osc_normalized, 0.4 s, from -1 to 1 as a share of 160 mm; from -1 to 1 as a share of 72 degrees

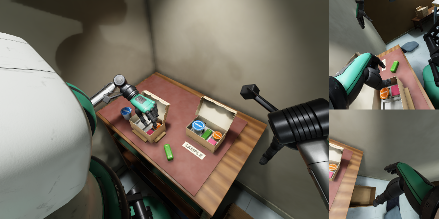R 510 -80 296, 0 0 -100, 100 0 0, 96, tips 15 -12 123, 21 106 124, 4 106 125, -13 107 122, -28 104 102. L 284 291 125, 5 -35 -94, -47 82 -33, 24, tips 15 -20 124, 15 -74 126, 6 -43 74, -10 -41 66, -21 -39 60. Base. Camera 180 -144 687, 26 63 -73, 89 -45 -7

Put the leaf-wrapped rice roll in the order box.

[0.000, 0.000, 0.000, 0.000, 0.000, 0.000, -1.00, 0.000, 0.000, 0.000, 0.000, 0.000, 0.000, 0.000, 0.000, 0.000, 0.000, 0.000, 0.000, 0.000, 0.000, 0.000, 0.194, -0.415, -0.166, 0.058, 0.162, 0.356, 0.49, 0.000, 0.000, 0.000, 0.000, 0.000, 0.000, 0.000, 0.000, 0.000, 0.000, 0.000, 0.000, 0.000, 0.000, 0.000, 0.000, 0.000, 0.000]
